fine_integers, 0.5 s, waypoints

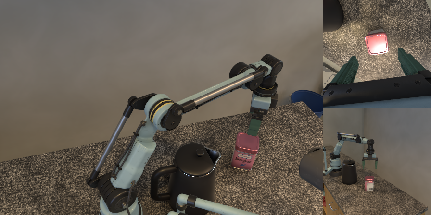R 426 -235 214, 0 0 -100, 98 19 0, 94. Camera -309 -300 862, 66 36 -66, 49 -87 0
42644,-23537,21365,-19940,-24263,-49,9397

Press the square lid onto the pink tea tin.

done
